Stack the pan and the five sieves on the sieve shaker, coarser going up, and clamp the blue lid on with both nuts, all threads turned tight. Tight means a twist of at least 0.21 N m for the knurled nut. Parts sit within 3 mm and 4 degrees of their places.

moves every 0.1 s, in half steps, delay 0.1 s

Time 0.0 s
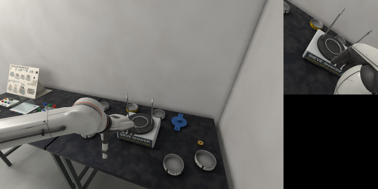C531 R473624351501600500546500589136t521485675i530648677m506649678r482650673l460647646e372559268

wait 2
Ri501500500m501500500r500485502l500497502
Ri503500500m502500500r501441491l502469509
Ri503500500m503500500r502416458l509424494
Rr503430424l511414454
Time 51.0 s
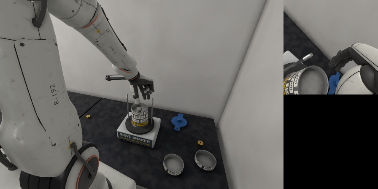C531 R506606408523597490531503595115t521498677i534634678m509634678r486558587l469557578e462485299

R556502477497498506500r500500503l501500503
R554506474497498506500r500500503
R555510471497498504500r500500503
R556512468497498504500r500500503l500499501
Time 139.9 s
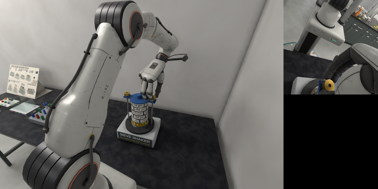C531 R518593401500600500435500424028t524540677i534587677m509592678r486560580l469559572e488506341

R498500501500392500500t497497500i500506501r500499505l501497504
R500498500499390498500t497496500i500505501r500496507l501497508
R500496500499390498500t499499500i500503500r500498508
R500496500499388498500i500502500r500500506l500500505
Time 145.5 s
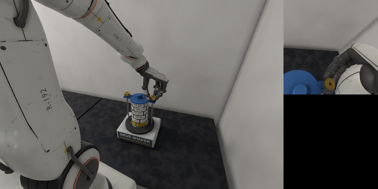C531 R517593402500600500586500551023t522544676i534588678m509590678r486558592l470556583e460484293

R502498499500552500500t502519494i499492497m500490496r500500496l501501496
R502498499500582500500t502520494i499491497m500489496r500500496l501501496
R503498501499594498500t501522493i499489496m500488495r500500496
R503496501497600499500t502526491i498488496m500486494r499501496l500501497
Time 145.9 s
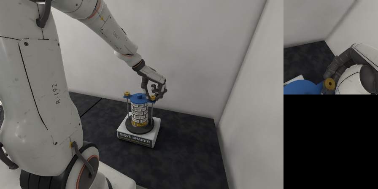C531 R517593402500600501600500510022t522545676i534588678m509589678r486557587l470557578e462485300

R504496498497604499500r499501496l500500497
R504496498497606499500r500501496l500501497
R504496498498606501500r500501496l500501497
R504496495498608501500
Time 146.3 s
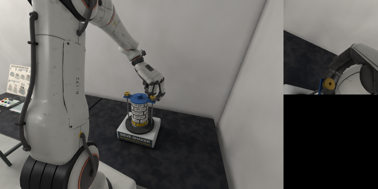C531 R517594402501600501577500436022t522545676i534587677m509589678r486558582l470558574e466491322

R503496494499610503500
R502498495499612503500r499502499l500501499
R502496495499608503500
R501496493499608503500
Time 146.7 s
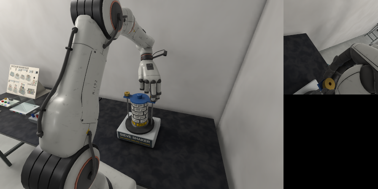C531 R518594402501600501503501400022t522545676i534587677m509589678r486559580l469559572e475501339

R499496494499604503500
R499496494501604502500t502524492i498490497m499488495r500501499
R497496495502590504500t501511497i499495499m499495498
R497496495502566504500t500499500i500501500m500501500r500499500
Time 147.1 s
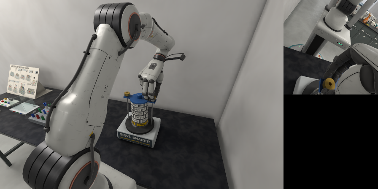C531 R518594402502600499431501427022t522545676i534587677m509589678r486560580l469560572e486507342

R497496495502522504500t500499500r500499500
R498496496502476504500t500499500i500502500m501502500
R497498499503438501500t501500500i500503500m500502500
R498500501502412499500t500498500i500504500m500504500
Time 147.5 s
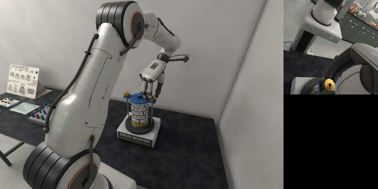C531 R518593401500600500428500430027t522541677i534588678m509591678r486560580l469560572e489506340

R498500501500398500500t500496500i500505500m500505500r500497504l501498505
R500500500498392501500t499495500i500505501r500498509l500498504
R500498500499392498500t499498500r500499507l501497508
R499498498499392498500i500502500r500500504l500499505
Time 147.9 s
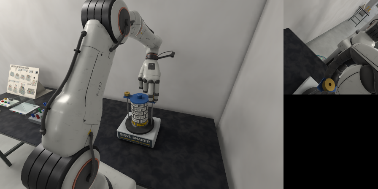C531 R518594402499600501497501400037t522537677i534594678m509596678r486557586l469558576e480504342

R497498499499390498500r500500503l500500504
R497498499499390498500r500500503l501500502
R499496498500390500500r500500503l501500502
R499496498500390500500r500500503l501500502
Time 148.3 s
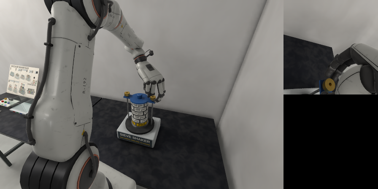C531 R518594402499600500572500431037t521537677i534595678m509596678r486557590l469556582e469494330

R497498499502392499500r500500503l500500502
R496498497503398501500l500499502
R495498496503402501500t500506500i500496500m499495500
R495498496504408500500t500511500i500490500m499489500r500500501l501499501
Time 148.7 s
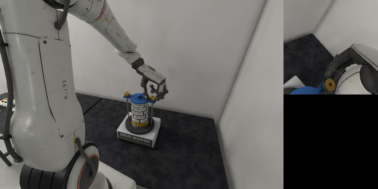C531 R517594402499600499600501504037t521537677i534595678m509596678r486557593l469556584e463486308

R498498496504416500500t500506499i499498500m500497499r500500499l501500500
R501496497504450500500t500501500i500499500m500500499r500500501
R499496498504482498500t500506498i500498499m500496498r499500500
Rt501517496i499491498m500490498r500501497l500500497
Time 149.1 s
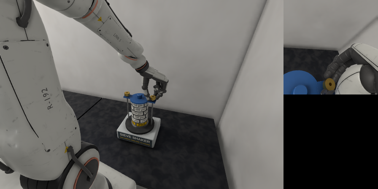C531 R517594402500600499586500551027t522543677i534591678m509592677r486557594l470556585e460484294

Rt502526492i498487497m499486496r500500496l501500496
R502498499501508502500r500500496
R502500499501540502500t501519494i499493498m500489496r500500496l501501496
R502498499500576500500m500490496r500500496
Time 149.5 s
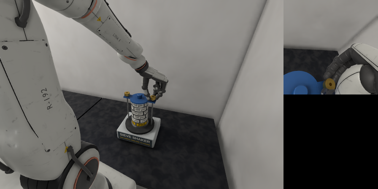C531 R517593402500600500589500546022t522545677i533587678m508589678r486557589l470556581e460484293

R502498499497594499500t501521494i499492498m500489496r500501496l501501497
R504500498497598499500t501524492i498491497m499487495r500501496l500501497
R504500498497602499500t501527490i498489496m500486494r500501496l500501497
R503498496498604501500t501527491i498490497m500487495r500501496l500501497
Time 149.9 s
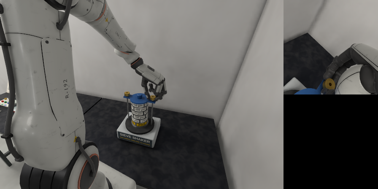C531 R517593402500600501597500477022t522545677i534586678m508589678r486558584l470557576e463487309

R503498496498606501500t501526491r499501497l500501497
R503498496496608502500r499501497
R502498495497608504500
R501498493499608503500t501525492i498491497r500502499l500501499
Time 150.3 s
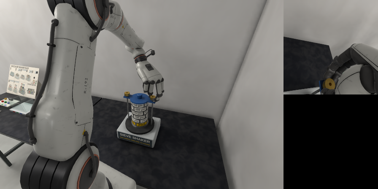C531 R518594402501600501549500413022t522545676i534586678m509590678r486559580l469559573e469495331

R499498494499608503500
R499498494499610503500t501524492m499488495r500502499
R499498494501608502500
R497498495502604504500t500523492i498492497
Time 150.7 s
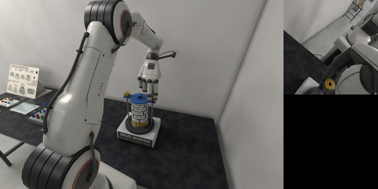C531 R518594402502600500469500405022t522545677i534586678m509589678r486561580l469560572e481505343

R495498496502592504500t500513497i499495499m500493498
R495498496502574504500t500501500i500499500m501500500
R496498497504536503500t500499500i500501500m500501500
R497498499504490503500i500502500m500502500
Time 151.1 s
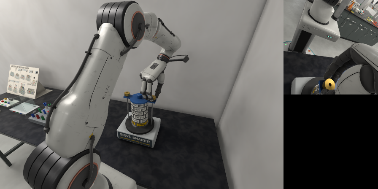C531 R518594401501600499419500441024t522543677i534586678m509590678r486561579l469560572e489506340

R497498499503450501500t501500499i500503500m500503500
R497500499501420502500t500499499i500503500m500503500
R498500501501400502500t499495500i500506500m500505500r500499502l500499502
R500500500500392500500t498495500i500506500r500497509l501497507
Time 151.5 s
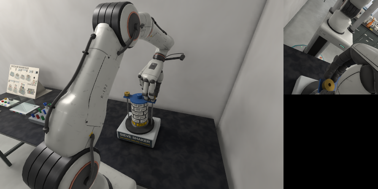C531 R518594401500600501451501413030t523540676i534590678m509593678r486561579l469560572e486506342

R499498498499388498500t499497500m500502500r500499507l501498505
R500498500499390498500r500499504l501498508
R500498500499390498500r500500503l501499506
R499498498499392498500r500501504
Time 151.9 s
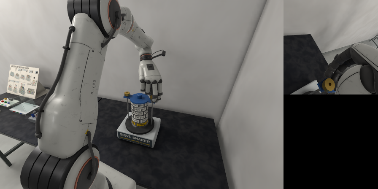C531 R518594402499600501533501406038t522537676i534595678m509596678r486559587l469556580e475500338

R499496498500392500500r500500503
R497496499500392500500r500500503l500499501
R497498499502394499500
R496498497502394499500r500499502
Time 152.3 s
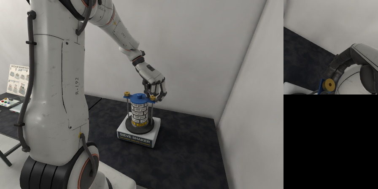C531 R518594402499600499592501461038t522537676i534595678m509596678r486558591l469555584e466490321

R497498495502402499500t500503500i500497500m500496500r500499502
R498498496503406501500t500509500i500492500m500490500
R496498497503410501500t500510500i500490500m500494500
R498496496504438500500t499504500i500495500m500494499
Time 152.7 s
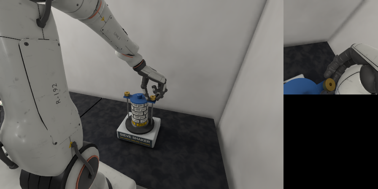C531 R517594402499600499594501533027t522542677i534590678m509590679r486557593l469555584e462485300

R499496498504472500500i499500500m500497499
Rt500511497i499496498m500492497r500500498l501501498
Rt502521493i498490497m500488495r500500496l501501496
R499496498502502499500t503527491i498488496m499485494r500500496
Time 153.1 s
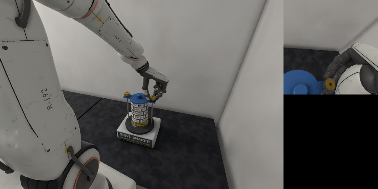C531 R517594402500600500586500552023t522544677i533587678m509589679r486558592l470556583e460484294

R500496500500530500500t502525491r500500496l501501496
R502498499500568500500t502525492i498488496m499484494r500500496l501501497
R503496501499590498500t501518494i499491497m500488495r499500496l501501497
R502496499499596498500t501521494i499490497m500487495r499501496l500501497
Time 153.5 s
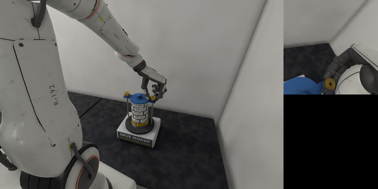C531 R517594402500600501598500520021t522545676i533587678m508588678r486558587l470557578e461485298

R502496499497600499500t502525492i498488497m500485494r500501496l500501497
R504496498498604501500t502526491i498488496r500501496l500501497
R504496498498606501500i498489496r500501496l500501497
R503498496498610501500t501524492m499486494
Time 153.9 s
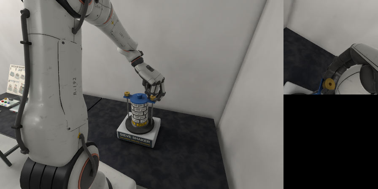C531 R517594402500600502584500446021t522544676i534586678m509588679r486558582l470558574e465489319

R503496496496610502500i498490497r499502498l500501498
R502496495497608504500
R500498496499608503500m500487494r499502499
R499496494501606502500t501523493
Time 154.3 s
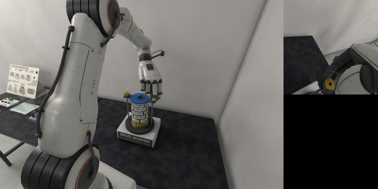C531 R518594402501600500516500401021t522544676i534586678m508588679r485560580l469559572e474500338

R499496494501608502500
R497496495499608503500
R497496495500598504500t501516496i499494498m500491497
R497496495502580504500t500505499i500498499m500497499
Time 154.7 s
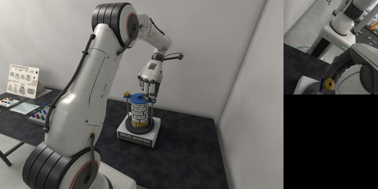C531 R518594401501600499439500421022t522544676i534586678m509588678r485561580l469559572e485507343

R498496496504550503500t500499500i500501500m500501500
R498496496503506501500i500502500m500501500
R499496498501460502500t500499499i500503500m500502499
R498498501501424502500t501499499i500503500m500503499
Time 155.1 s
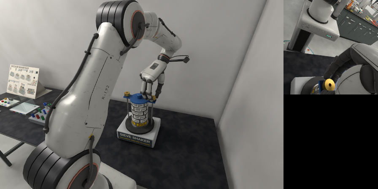C531 R518594401501600500424500436026t522541677i534587678m509589679r485561580l469559572e489506340

R500502500501406502500t500495499i500507500m500507499r500499502l500499502
R499500498500396500500t500494500m500506500r500498506l501498505
R499500498499390498500t499497500r500498505l502496506
R500498500499390498500i500502500m500501500r500498509l501498507
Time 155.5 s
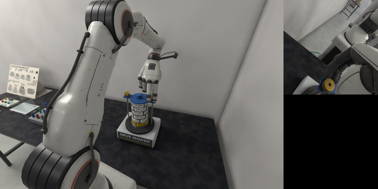C531 R518594402499600501484501401038t522536676i534594678m509596678r485559584l469558575e482505342

R500498500499388498500
R500498500499388498500m500499500r500499506l500500504
R497498499499390498500
R497496499500392500500r500500503l501500502
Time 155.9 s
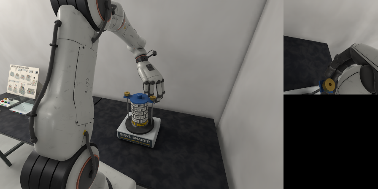C531 R518594402499600500564500423038t521536676i534596678m509596678r486557592l469556582e470496333

R499498498502394499500l501500502
R498498496502396499500
R495498496503400501500i500499500m500498500
R496498497503404501500t500506500i500494500m500493500
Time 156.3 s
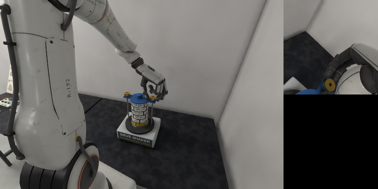C531 R517594402500600499600500492038t521536676i534596678m509595678r486557594l470556584e464487312

R498498496504406500500t500510500i500490500m500495500
R498496496504428500500t500510501i500494501m500495500
R498496496504462500500t500502500i500495500m500500499
R501498497t500505498i499498499m500495498r500500499
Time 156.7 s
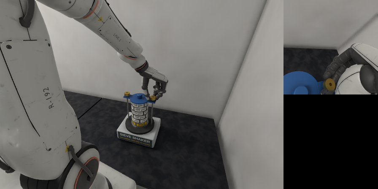C531 R517594402500600499587500550025t522543677i534588678m509591679r486557594l470556584e461484295

Rt500515495i498493497m500490496r500500496l500501497
Rt501525492i498489496m499486495l501501496
R501498497500518500500t501524492r500500496
R501498497500556500500t501525492i498489497m499486495r500500496l501501497
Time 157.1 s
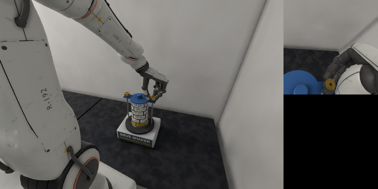C531 R517594402500600500587500550021t522545676i534586677m509589678r486557590l470557581e460484293

R504498498499584498500m500485495r500500496l501501497
R504498498497596499500r500501496l500501497
R503498496497598499500r500501496l500501497
R503498496498602501500
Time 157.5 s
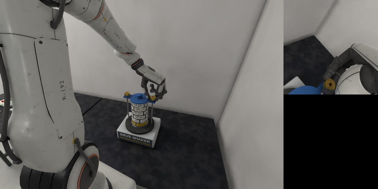C531 R517594403500600501599500488021t523545676i533585678m509589678r486558586l470558577e463486306

R503498496498604501500m499486494r500501496l500501497
R502498495496606502500
R502498495496608502500t500524492i499491497r500501497l500501497
R499498494499608503500
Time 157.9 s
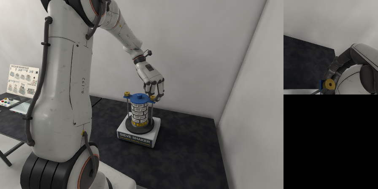C531 R518594402501600501559500420021t523545676i533585678m509589678r486559582l469559574e468494329

R499498494499606503500r499502498
R499498494499608503500
R497498495499610503500
R497498495502604504500
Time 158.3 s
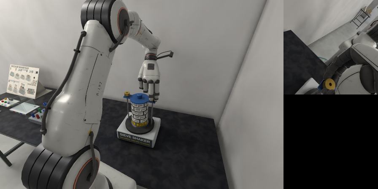C531 R518594402502600500480500402021t523545676i534585678m509589678r485560580l469560572e479504342

R495498496502602504500t499520493i498493497m499488495
R495498496501582502500t499508498i499497499m500495498
R495496496503560501500t500499500i500501500m500501500
R495496498504516503500i500501500
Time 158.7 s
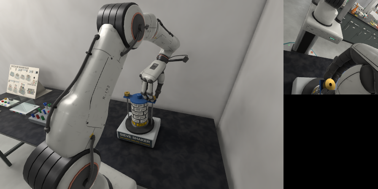C531 R518594401501600499422500438022t522543676i534585678m509589678r485560580l469560572e489507341

R497498499504472503500t500499500i500502500m500502500
R498500501503434501500t500500499i500503500m500503500
R499500498502408499500t499497499i500505500m500505500r500500501l500500501
R499500498500394500500t499495500i500508500m500505500r501497504l500500504
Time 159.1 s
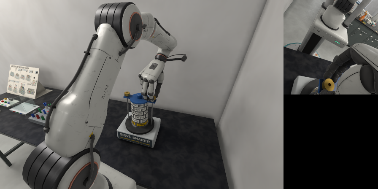C531 R518594402500600501442500419028t523541676i534589678m509592678r485560580l469560572e487507342

R500500500499390498500r500497509l501497507
R500498500499388498500t499499501m500501500r500499506l501496508
R499498498499388498500i500501500r500499504l501497506
R499498498499390498500r500500503l500500502
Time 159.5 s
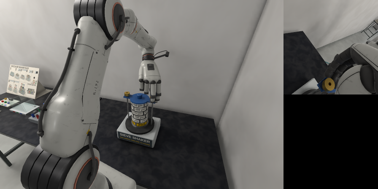C531 R518594402499600501519501402038t522537677i534596678m509596678r486558588l469556580e477502340

R500496500499388498500l501500503
R500496500501390497500r500500503
R499496498502388499500r500500503
R496496497502392499500r500500503l501500501
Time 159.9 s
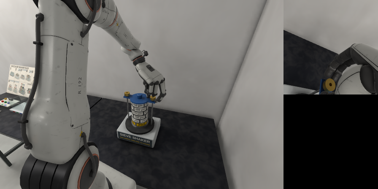C531 R518594402499600500586501449037t522537677i534596678m509596678r486557591l470556584e467492325

R496498497502396499500
R496498497502400499500t500506500i500495501m500494500
R495498496502404499500i500490501
R497496495504416498500t500506500i500493500m500494500
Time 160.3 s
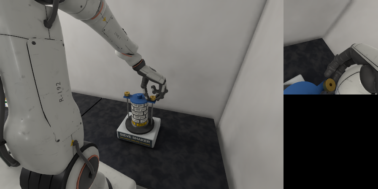C531 R517594403499600499597501523031t522540677i534594678m509593678r486557593l470556584e462485303

R498496496504450498500t499505500i500494500m500498500
R499496498t500506498i499496498m500497498
Rt501516495i498491497m500492496r500500497l500500497
R500498500502498499500t501518494i498490497m499490496r500500496
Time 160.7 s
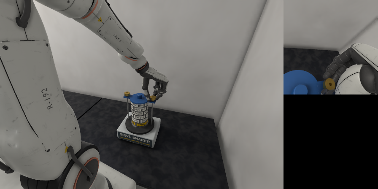C531 R517594402500600500586500551024t522544677i534588678m509591678r486557593l470556584e460484294

Rr500500496l501500496
Rt501518495r500500496l501501496
R501498497500510500500r500500496
R501498497500544500500r500501496l501501497
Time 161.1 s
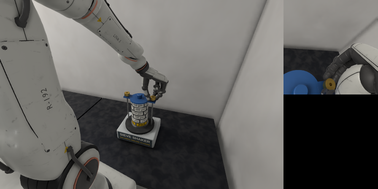C531 R517594402500600500586500550022t522544676i534586678m508589678r486557588l470557579e460484293

R502498499500578500500t502519494i498491497m500491496r500501496l500501497
R502498499497594499500t502521493i498489496m500490495r500501496l500501497
R504498498497598499500t502523493m500489496r499501496l500501497
R504498498497602499500t502523492i498488496m500488495l500501497
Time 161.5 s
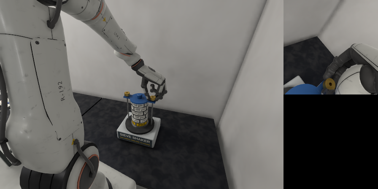C531 R517594402500600501600500494022t521545676i534586678m508589677r486558583l470558575e463486305

R503496496496604500500t503525492r499502498
R503498496496610502500r500502498l500501498
R502496495498608501500t503524492
R502496495498610501500
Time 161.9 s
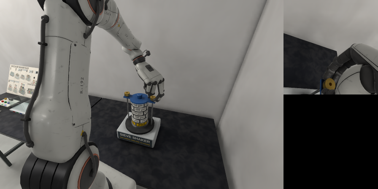C531 R518594402501600501564500424021t522545676i534586678m508589678r486560580l469559572e468493327

R502498495499608503500
R499498494499608503500t502523492m500489495r499502499
R499496494499606503500
R499496494500606504500
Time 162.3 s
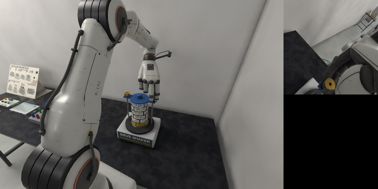C531 R518594402502600500487500401021t522545676i535586678m509589677r486561579l469560572e478503341

R497496495502606504500
R497496495501594502500t501512497i499494498m500495498
R495496496502570504500t501500500i500501500m500500501r500499500
Rt500499500m500501500r500499500
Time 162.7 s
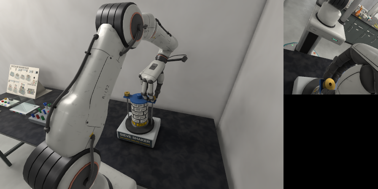C531 R518594401501600499424500435022t522544676i535586678m509589677r485561579l469560572e488507341

R498496496504486503500t500499500i500502500m500502500r500500499
R499498498503444501500t500500499i500502500m500503499r500501500
R500500500501416502500t500499500i500503500m500503500
R498500501500398500500t499496500i500508500m500505500r500499502l501498505
